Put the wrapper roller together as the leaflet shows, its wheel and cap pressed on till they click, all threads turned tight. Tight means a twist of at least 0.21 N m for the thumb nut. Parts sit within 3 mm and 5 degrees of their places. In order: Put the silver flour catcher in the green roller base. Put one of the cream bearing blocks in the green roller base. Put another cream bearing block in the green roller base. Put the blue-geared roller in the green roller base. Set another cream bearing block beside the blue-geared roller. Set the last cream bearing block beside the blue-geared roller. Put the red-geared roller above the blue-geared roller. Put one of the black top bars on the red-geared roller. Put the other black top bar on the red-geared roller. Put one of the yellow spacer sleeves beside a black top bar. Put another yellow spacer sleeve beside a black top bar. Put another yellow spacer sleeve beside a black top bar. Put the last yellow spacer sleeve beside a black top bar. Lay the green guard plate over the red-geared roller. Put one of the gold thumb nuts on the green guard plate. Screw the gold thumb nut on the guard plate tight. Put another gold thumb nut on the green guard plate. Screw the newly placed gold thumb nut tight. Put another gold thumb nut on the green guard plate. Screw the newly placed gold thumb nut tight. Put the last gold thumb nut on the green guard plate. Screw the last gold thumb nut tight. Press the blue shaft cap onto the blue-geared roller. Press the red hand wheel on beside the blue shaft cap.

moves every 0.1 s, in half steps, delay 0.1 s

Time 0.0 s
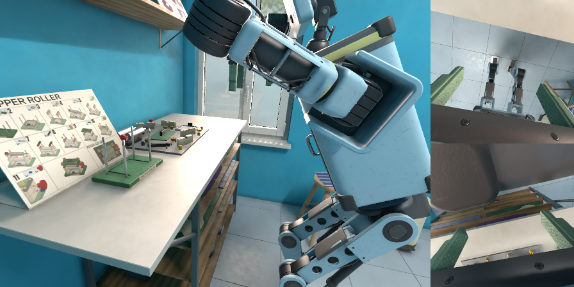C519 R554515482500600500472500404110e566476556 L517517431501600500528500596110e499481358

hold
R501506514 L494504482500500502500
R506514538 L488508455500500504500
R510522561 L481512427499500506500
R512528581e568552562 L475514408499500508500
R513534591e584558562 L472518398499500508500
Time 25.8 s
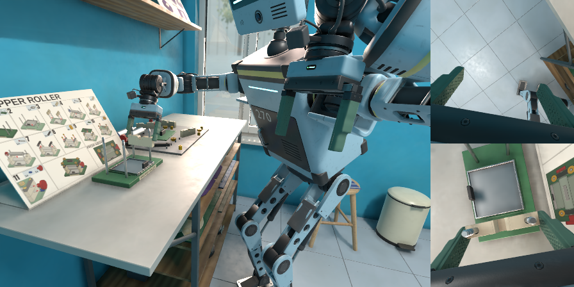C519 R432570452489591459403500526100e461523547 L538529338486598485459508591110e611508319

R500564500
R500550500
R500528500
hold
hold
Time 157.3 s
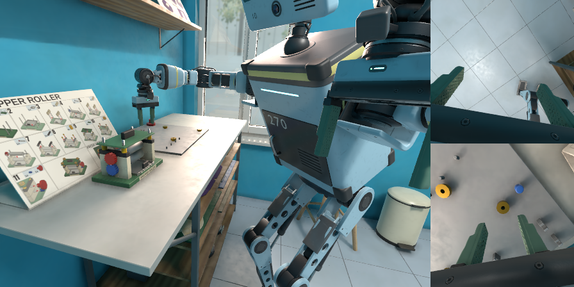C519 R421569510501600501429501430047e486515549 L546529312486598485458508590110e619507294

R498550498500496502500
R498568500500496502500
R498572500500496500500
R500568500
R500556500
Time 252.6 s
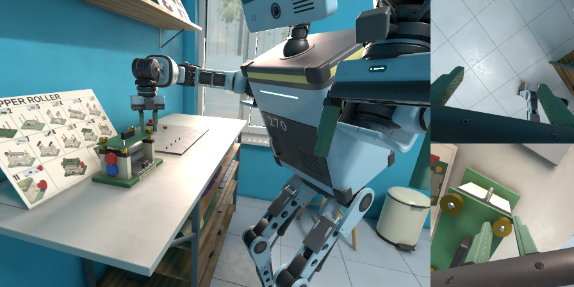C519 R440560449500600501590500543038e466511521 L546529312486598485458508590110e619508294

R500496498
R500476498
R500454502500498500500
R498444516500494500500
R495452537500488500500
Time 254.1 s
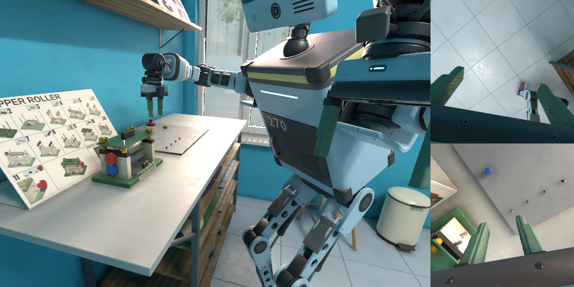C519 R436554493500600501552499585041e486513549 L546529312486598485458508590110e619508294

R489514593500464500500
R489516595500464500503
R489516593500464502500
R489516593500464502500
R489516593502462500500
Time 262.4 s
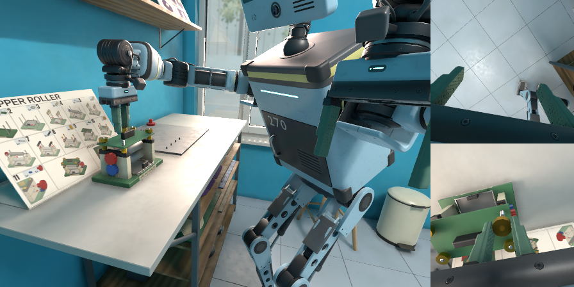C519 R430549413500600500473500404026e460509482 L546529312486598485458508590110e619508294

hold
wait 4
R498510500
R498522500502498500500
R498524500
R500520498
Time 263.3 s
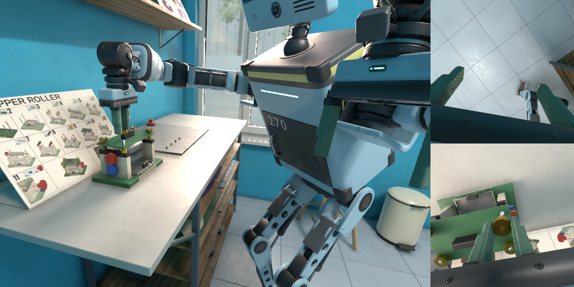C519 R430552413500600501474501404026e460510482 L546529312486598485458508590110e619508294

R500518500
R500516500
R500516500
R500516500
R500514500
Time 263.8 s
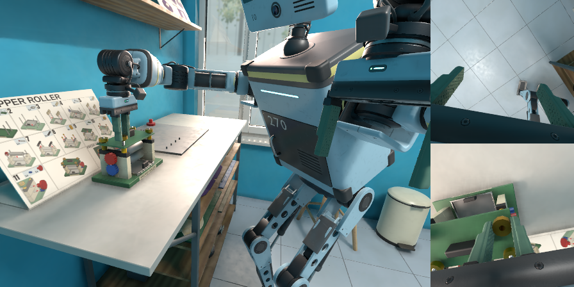C519 R430557413500600501474501403026e460513482 L546529312486598485458508590110e619508294

R500512500500508500500
R500508500500546500500
R500502500498586500500
R500502500498604500500
R500502500500608500500
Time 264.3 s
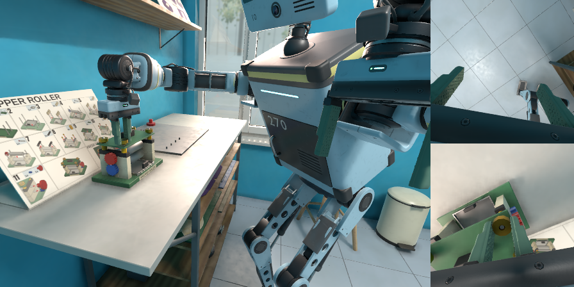C519 R430559413500600501443501418025e460514482 L546529312486598485458508590110e619508294

R500502500498608500500
R500502500498608502500
R500502500500608502500e500496504
R500502500500608502500
R500502500500608502500
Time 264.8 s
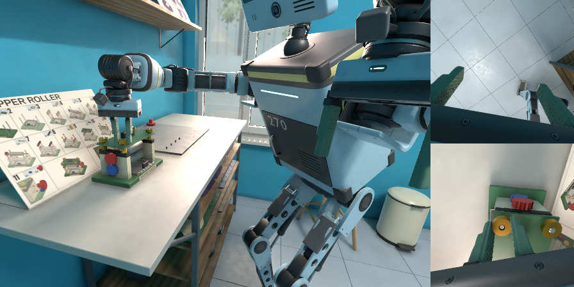C519 R430559413500600501400500505025e460514483 L546529312486598485458508590110e619508294

R500502500500610502500
R500502500500610502500
R500502500500608502500
R498502500500608502500
R498502500500608500500
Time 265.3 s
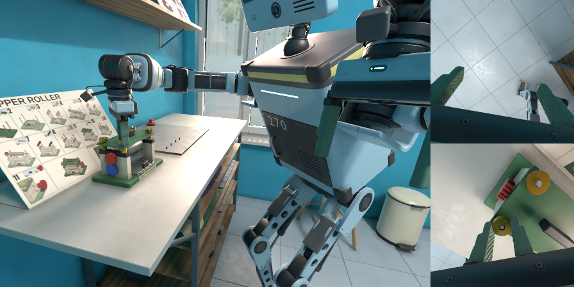C519 R431559413500600501452499588025e460515483 L546529312486598485458508590110e619508294

R498502500500608500500
R498502500500610502500
R498502500500608502500
R498500500500608500500e500498502
R498500500500610500500
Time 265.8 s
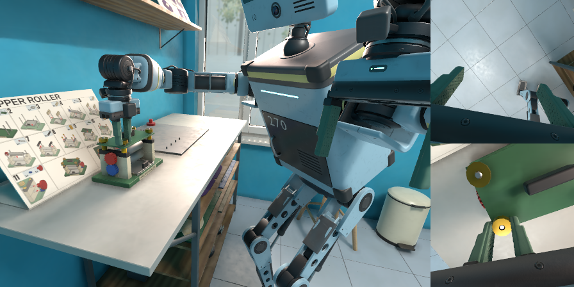C519 R431559413500600501550499587025e460516482 L546529312486598485458508590110e619508294

R498500500500608502500
R498500502500608500500
R498500502500602500500
R498500502500564502500
hold
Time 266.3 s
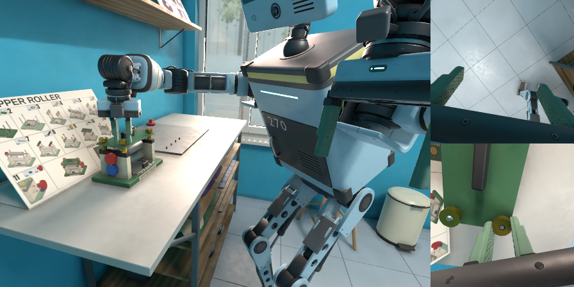C519 R430559413500600501599500514025e460516482 L546529312486598485458508590110e619508294

R500500502500504500500
hold
hold
R500500502500498500510
R500500502500498500509
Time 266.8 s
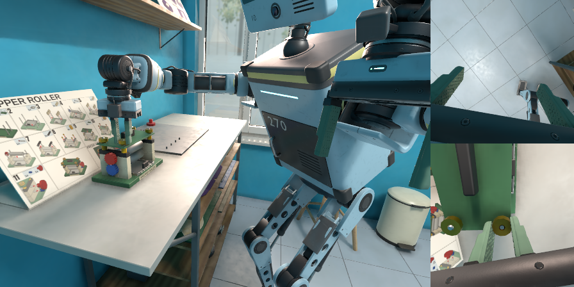C519 R430559413500600501600500494025e460516482 L546529312486598485458508590110e619508294

hold
hold
R500500498500492500500
R500500500500456500500
R500500500500418500500
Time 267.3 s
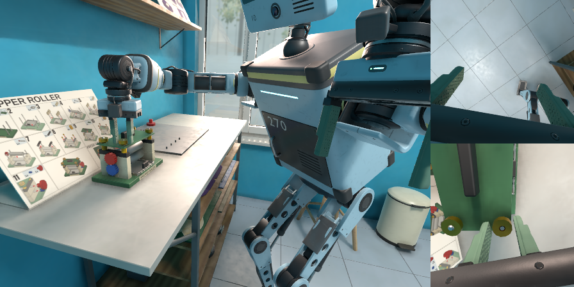C519 R430559413500600501600500497034e460516482 L546529312486598485458508590110e619508294

R500500500500400500500
R500500500500396500500
R500500500500396500500
R500498500500396500500
R500498500500396500500
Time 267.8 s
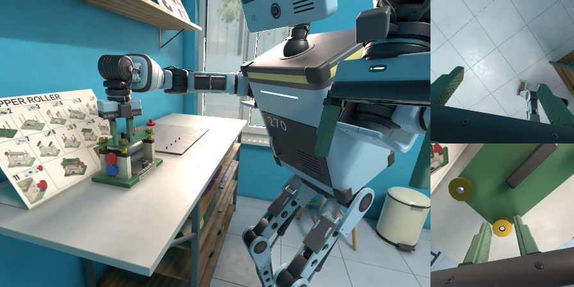C519 R430559413500600501565499576034e460516482 L546529312486598485458508590110e619508294

R500500500500396502500
R500500500500396500500
R500500500500396500500e500492504
R500500500500396500500
R500500500500396500500
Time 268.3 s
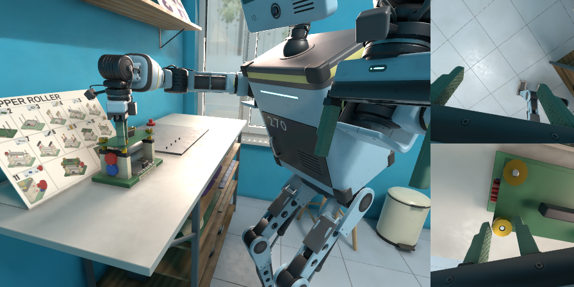C519 R430559413500600501473499596034e460515482 L546529312486598485458508590110e619508294

R500500500500396500500
R500500500500396500500
R500500500500396500500
R498500500502396500500
R498500500502396500500
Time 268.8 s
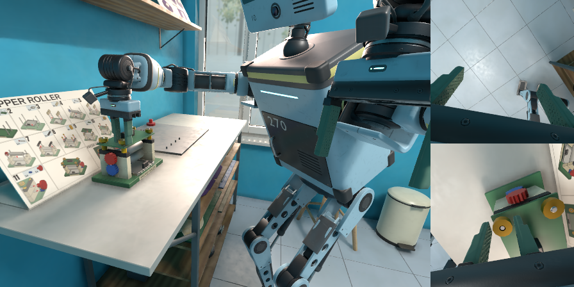C519 R430559413500600501405500531034e460514483 L546529312486598485458508590110e619508294

R500500500500396500500
R502502500500396500500
R500500500500396500500
R500500500500398500500
R500500500500396500500
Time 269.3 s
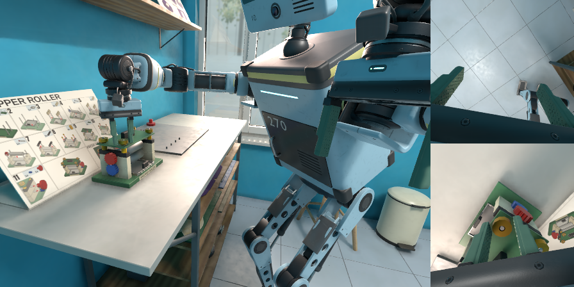C519 R430559413499600501421500438034e460514482 L546529312486598485458508590110e619508294

R500500500500396500500
R500500500500396500500
R500500500502396500500
R500500500502398500500
R500500500500396500500
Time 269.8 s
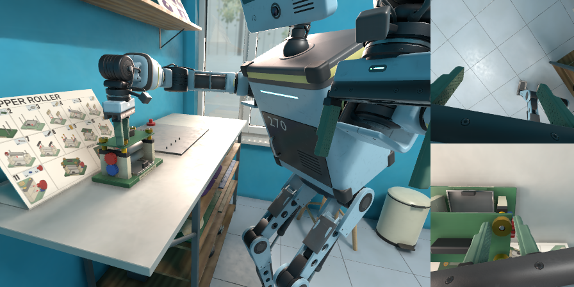C519 R430559413499600501507501400034e460514482 L546529312486598485458508590110e619508294

R500500500500404500500
R500500500500440500500
hold
hold
R500500500500500500466
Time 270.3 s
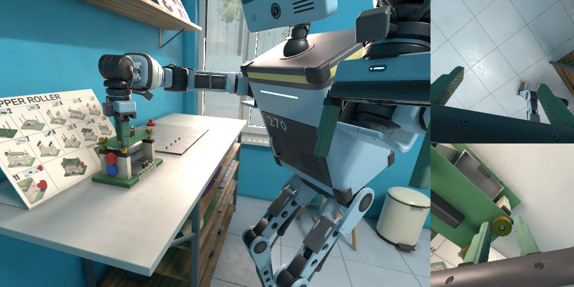C519 R430559413499600501567501426034e460514483 L546529312486598485458508590110e619508294

hold
hold
hold
R500500500500508500500e500492500
R500500500500544500500
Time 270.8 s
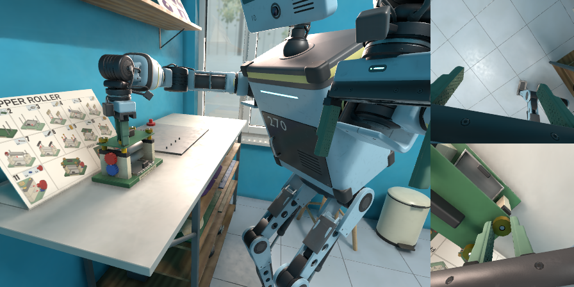C519 R430559413499600501567501426025e460514483 L546529312486598485458508590110e619508294

R500500500500582500500
R500500500500600500500
R500500500500604500500
R500500500500604500500
R500500500498604500500
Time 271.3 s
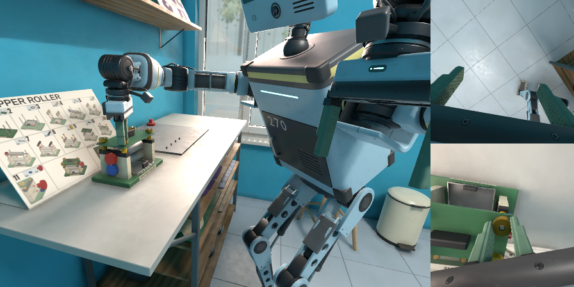C519 R430559413499600501502501400025e460514482 L546529312486598485458508590110e619508294

R500500500498604500500
R500500500498604500500
R500500500498604500500
R500500500498604500500
R500500500498604500500
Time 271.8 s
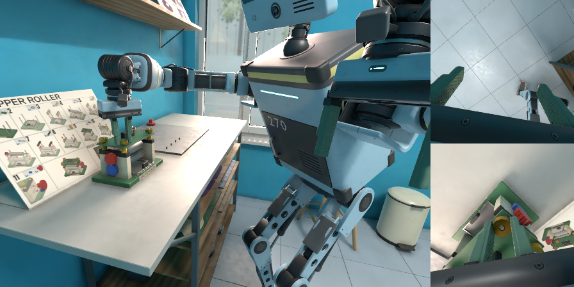C519 R430559413500600501418501442025e460514482 L546529312486598485458508590110e619508294

R500500500498604502500
R500500500500604502500e500496502
R500500500500604502500
R500500500500604502500
R500500500500604502500
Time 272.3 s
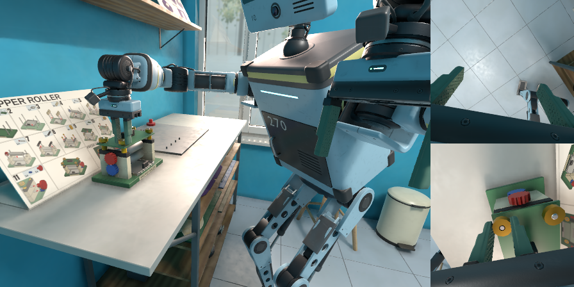C519 R430559413500600501407500536025e460514482 L546529312486598485458508590110e619508294

R500500500500606502500
R498500500500604502500
R498500500500604502500
R498500500500604502500
R498500500500604502500
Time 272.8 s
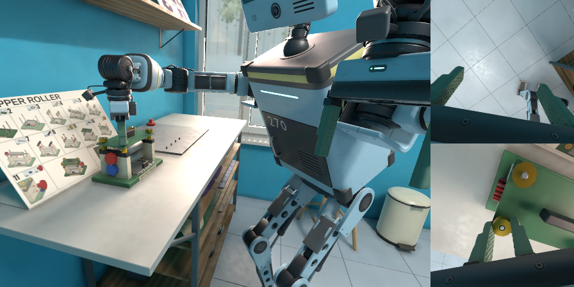C519 R430559413500600501478499598025e460515482 L546529312486598485458508590110e619508294

R498500500500604502500
R498500500500604502500e500498502
R498500500500604502500
R498500500500604502500
R498500500500604502500
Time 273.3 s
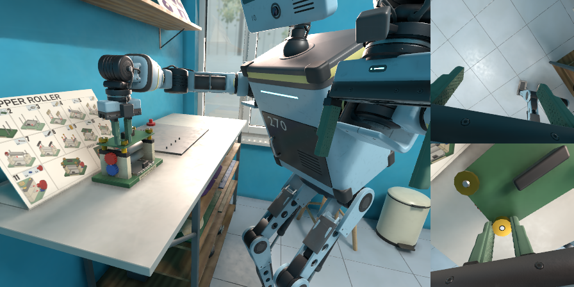C519 R430559413500600501569499573025e460516482 L546529312486598485458508590110e619508294

R498500500500604502500
R500500500500598500500
R500500500500562500500
hold
hold
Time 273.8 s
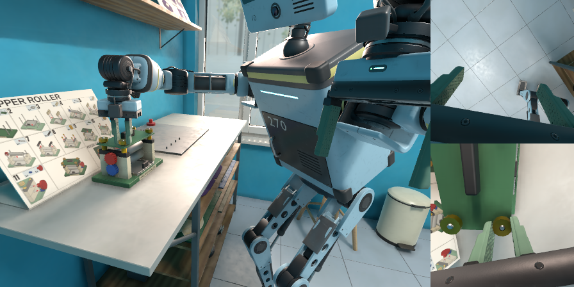C519 R430559413500600501600500496025e460517482 L546529312486598485458508590110e619508294

hold
R500500500500500500510
R500500500500500500509
hold
hold
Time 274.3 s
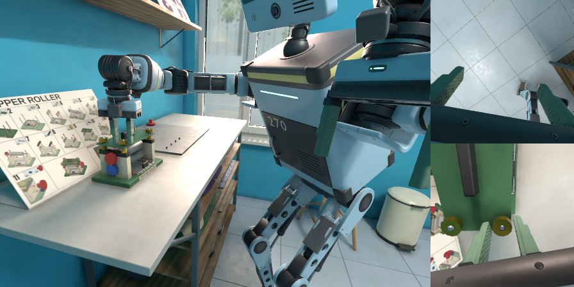C519 R430559413500600501600500495034e460517482 L546529312486598485458508590110e619508294

R500500500500476500500
R500500500502434500500
R500500500502406500500
R500500500500398500500
R500500500500396500500
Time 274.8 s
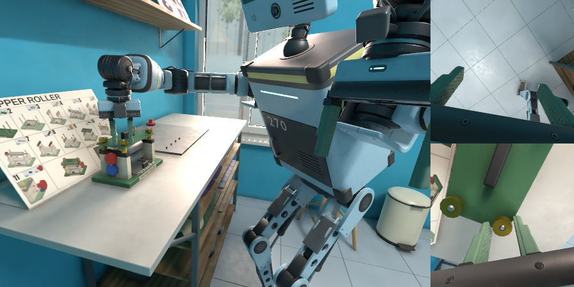C519 R430559413500600501589499545034e460516482 L546529312486598485458508590110e619508294

R500500500500396500500e500490504
R500500500500396500500
R500500500500396500500
R500500500500396500500
R500500500500396500500
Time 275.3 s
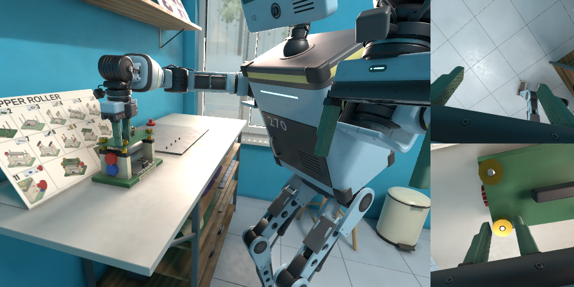C519 R430559413500600501512499599034e460515482 L546529312486598485458508590110e619508294

R500500500500396500500
R500500500500396500500
R500500500500398500500
R500500502500396500500
R500500502500396500500
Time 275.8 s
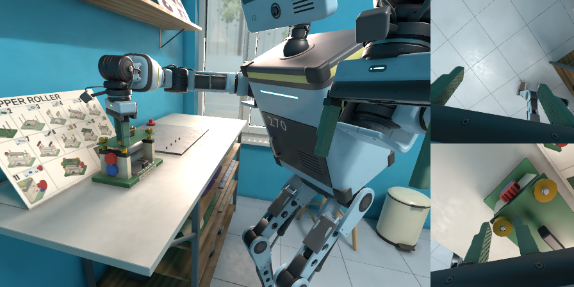C519 R430559413500600501424499565034e460515482 L546529312486598485458508590110e619508294

R498500500500396500500
R498500498500396500500
R500500500502398500500
R500500500502396500500
R500500500500396500500
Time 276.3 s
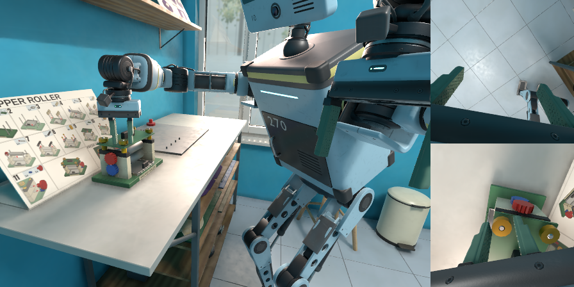C519 R430559413500600501404500474034e460515482 L546529312486598485458508590110e619508294

R500500500500396500500
R500500500500396500500
R500500500500396500500
R500500500500396500500
R500500500502396500500
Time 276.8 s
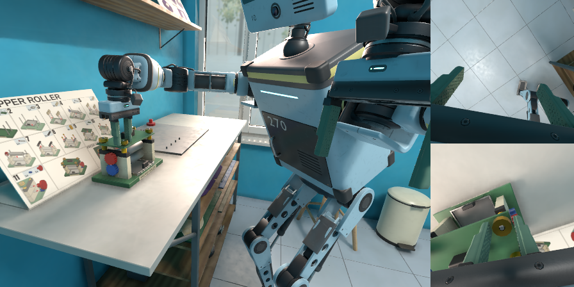C519 R430559413499600501468500405034e460514483 L546529312486598485458508590110e619508294

R500500500502396500500
R500500500500396500500
R500500500500396500500e500492504
R500500500500420500500
R500500500500462500500
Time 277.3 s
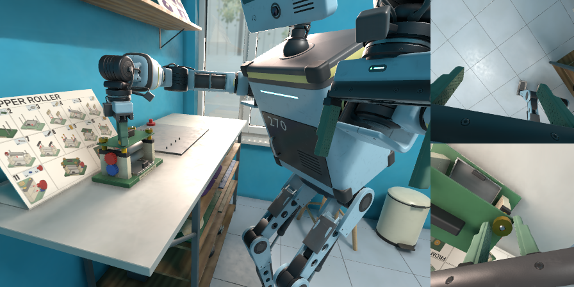C519 R430559413499600501560501420034e460514483 L546529312486598485458508590110e619508294

hold
hold
R500500500500500500466
hold
hold
